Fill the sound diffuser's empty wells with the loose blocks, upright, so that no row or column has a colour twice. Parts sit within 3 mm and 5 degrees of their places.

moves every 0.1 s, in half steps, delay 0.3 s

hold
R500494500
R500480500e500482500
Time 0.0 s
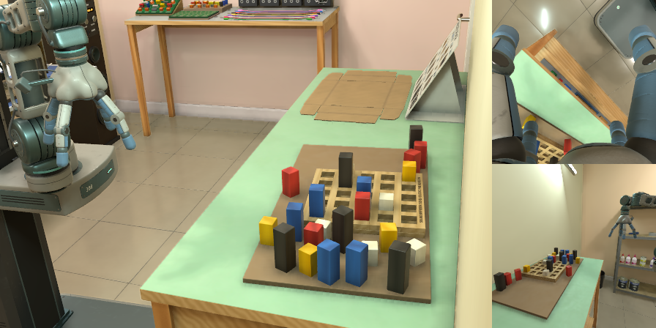C525 R409608514500600500528500596160t500407658i593500658m500593658r407500658e363559568

R500466500e500464500
R500460500e498454500
R500466500e498462500
R500480500e500478500
hold
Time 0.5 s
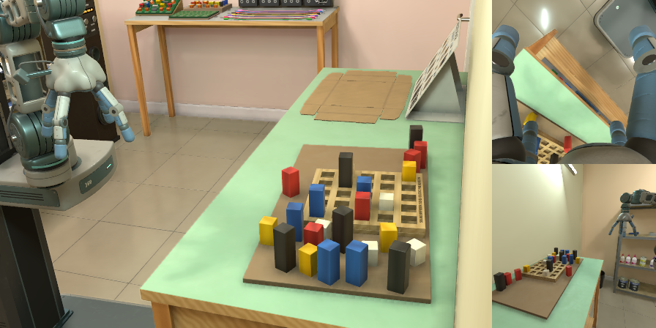C525 R409602514500600500528500596160t500407658i593500658m500593658r407500658e363553567

hold
Rt500502500i499500499m500499499r501500499
Rt500508501i498500500m500498500r502500500
Rt500530507i483500505m500483505r517500505
Rt500530506i483500505m500483505r517500505
Rt500531504i483500505m500483505r517500505
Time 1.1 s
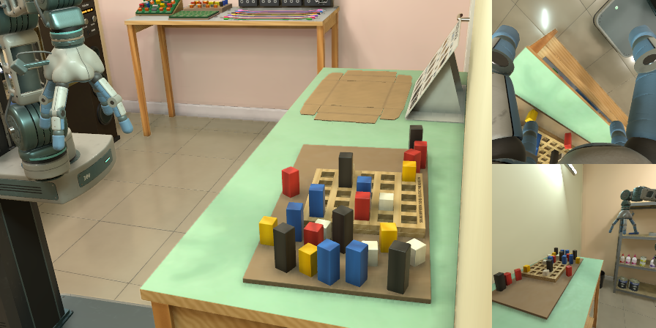C525 R408600514500600500528500596160t500408658i593500657m500593657r407500657e363550568

Rt500531499i483500503m500483503r517500503
Rt500527497i485500502m500483502r517500502
Rt500521496i488500501m500483502r517500502
Rt500514495i491500500m500483501r517500501
Ri493500499m500483500r517500500
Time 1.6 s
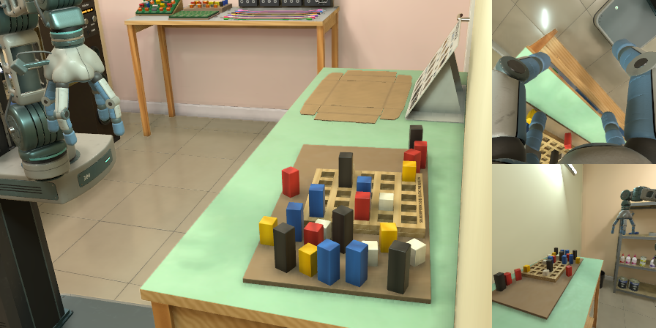C525 R409600514500600500528500596099t500453663i571500663m500571663r429500663e363550568

Ri494500499m500483499r517500499
Ri494500499m500485498r517500498
Ri494500499m500489498r517500498 B500500499
Ri494500499m500491498r517500497 B500500489
Ri494500499m500493498r517500496 B500500472
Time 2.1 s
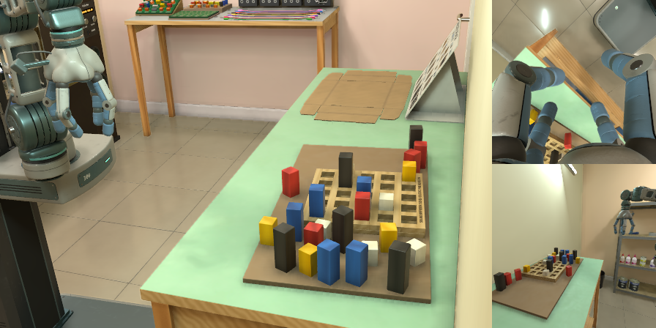C525 R409600514500600500528500596053t500472658i557500663m500544664r456500664e363550568

R498500499i495500499m500494498r516500495 B500500454
Ri495500498m500495497r516500494 B500500443
Ri496500498m500496497r516500493 B500500442
Ri496500498m500496497r515500493 B500500448
Ri495500498m500497498r515500492 B500500462
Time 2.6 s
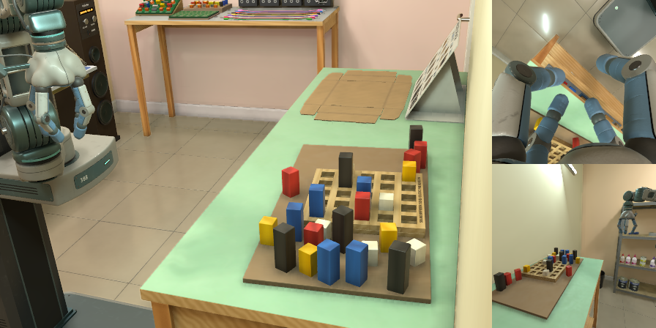C525 R399600508500600500538500593043t500472658i550500662m500534661r478500659e359550566

Ri495500498r514500491 B500500481
Ri496500498r514500491 B504500498
R503500501r513500490 B513500507
Rr512500489 B525500510
Rr512500489 B536500513
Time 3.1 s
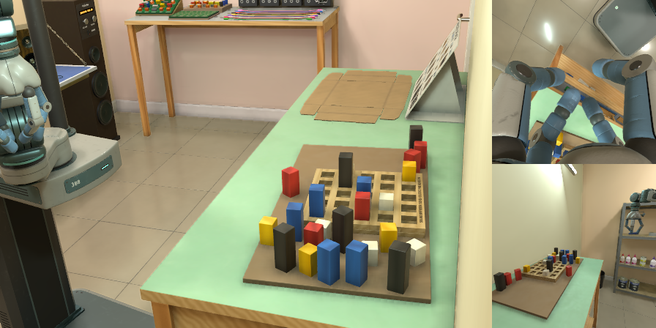C525 R383600500500600500551500586038t500472658i543500659m500529658r500500648e351550562

Rr511500488 B546501516
Rr509500489 B554501519
Rr506500491 B560501519
R502500499r504500493 B563501519
Rr503500494 B565501521
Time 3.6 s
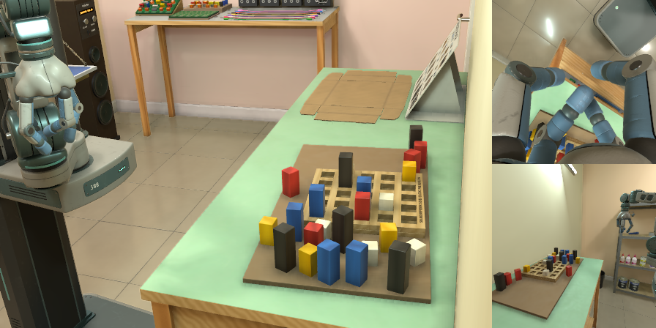C525 R408600492500600500546500589038t500472658i541500658m500529658r519500631e373550553

Rr502500494 B565501520
R503500501r501500494 B562501520
Rr501500495 B556501518
R496498501r501500495 B549501516
Rr501500494 B540501512
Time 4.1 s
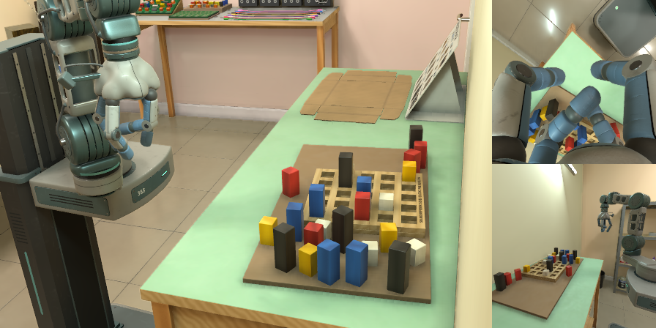C525 R444600482500600500540500592038t500472658i541500658m500529658r523500622e401550542

Rr501500494 B530500509
Rr500500495 B518500505
Rr500500495
Rr500500495
Rr500500494
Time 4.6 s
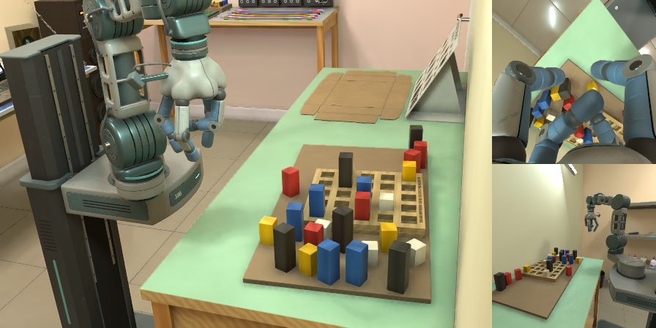C525 R470600477500600500535500594038t500472658i541500658m500529658r524500614e427550534

Rr500500494
Rr500500494
Rr500500494
Rr499500495
Rr499500495
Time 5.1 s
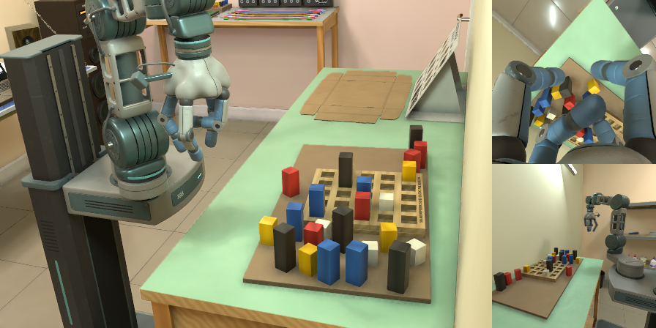C525 R471600477500600500535500594038t500472658i541500658m500529658r524500606e428550534

hold
hold
Ri492500501
Ri494500502
Ri484500496
Ri484500495
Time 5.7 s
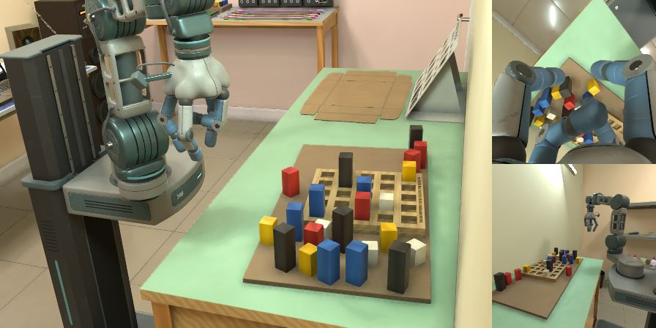C525 R470600477500600500535500594038t500472658i541500658m500529658r524500599e428550534

Ri484500495
Ri485500494
Ri486500493
Ri486500492
Ri486500492
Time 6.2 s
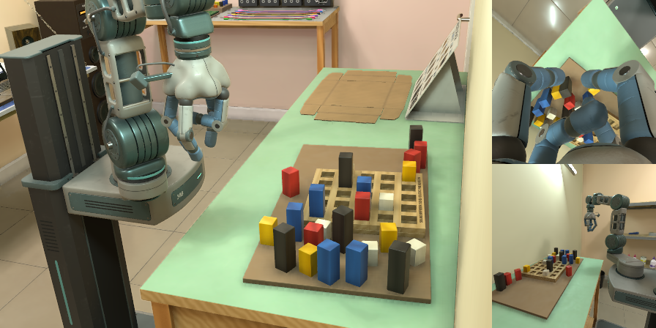C525 R470600477500600500535500594038t500472658i523500654m500529658r523500599e428550534

Ri487500491
Ri488500491
Ri488500490
R501504502i489500490
R510520512i490500490
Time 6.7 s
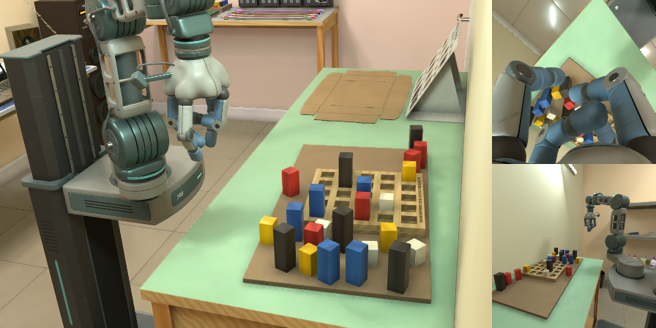C525 R470600477500600500535500594038t500472658i503500644m500529658r523500599e428550534

R520538525i491500491
R533562540500502500500i492500492
R542580550
R546588555
R546586557
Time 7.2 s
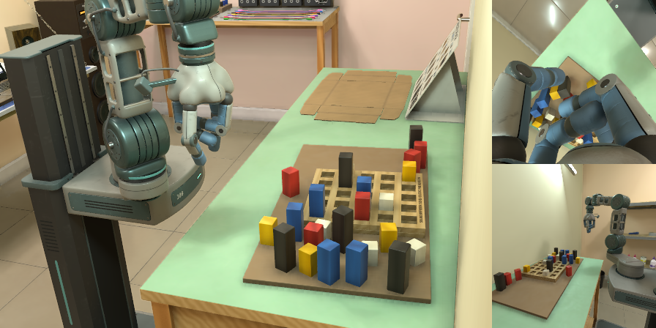C525 R472604480500600500535500594038t500472658i488500631m500529658r523500598e428550535

R544586558500502500500
R544588556
R546588555499502498500
R543586554
R540578551
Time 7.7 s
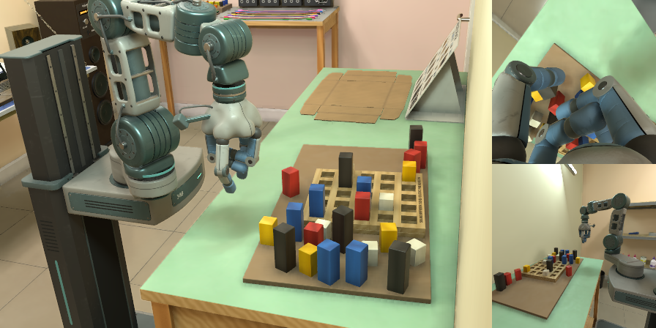C525 R484626494499600500536500593038t500472658i485500628m500529658r523500597e429551539

R536568543500502500500
R526550532
R516532520
R507514510501500498500
hold
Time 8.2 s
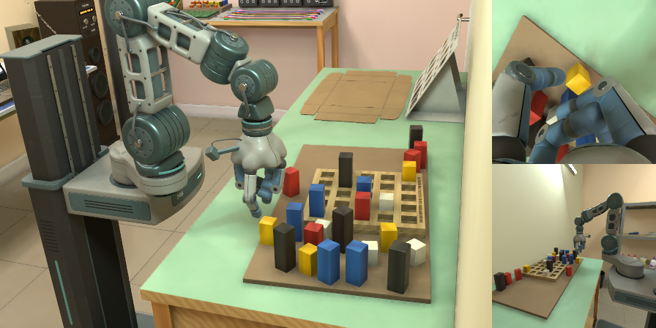C525 R495648507499600500537501593038t500472658i485500628m500529658r523500597e439550539

hold
hold
R499516498
R499530498
R498530499
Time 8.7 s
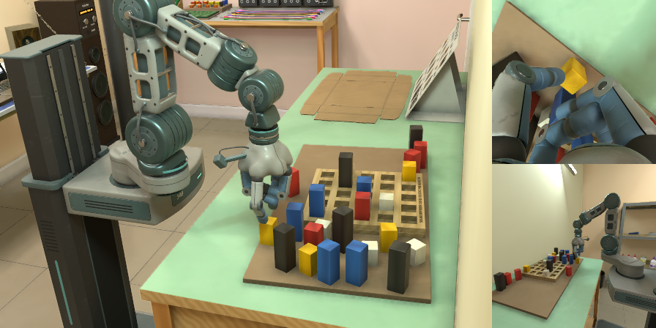C525 R497652510500600500538500593038t500472658i485500628m500529658r523500597e442550538

R498522501500498500500
R498512501
hold
hold
hold
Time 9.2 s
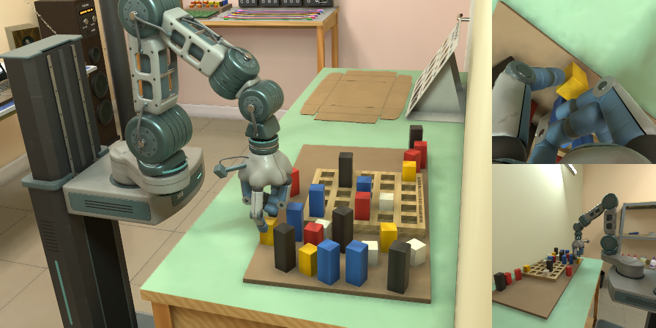C525 R497658510500600500537500593038t500472658i485500628m500529658r523500597e445551536

Rt500504500m500493500
hold
hold
hold
Rt500502499m500497499
Rt500503499m500496499
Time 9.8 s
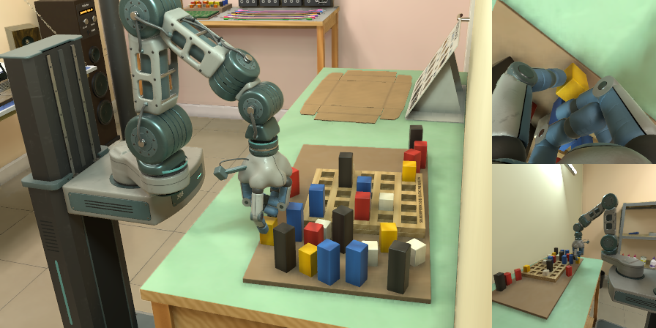C525 R497658510500600500537500593030t500475658i485500628m500524658r523500597e445551536

Rt500504498m500494498
Rt500504498
Rt500504498m500493497
Rt500504498
hold
hold
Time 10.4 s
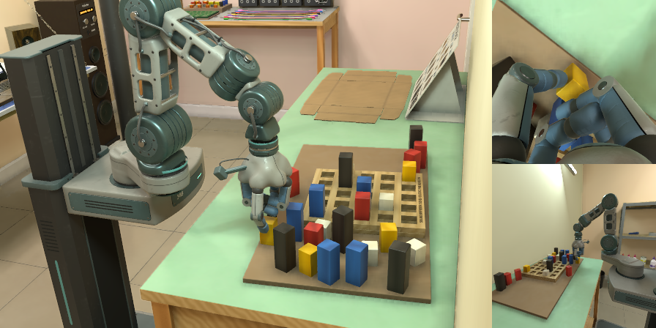C525 R497658510500600500537500593028t500476657i485500628m500523658r523500597e445551536

R500478500
R500452500
R502426499
R507412502
R523412508500498500500
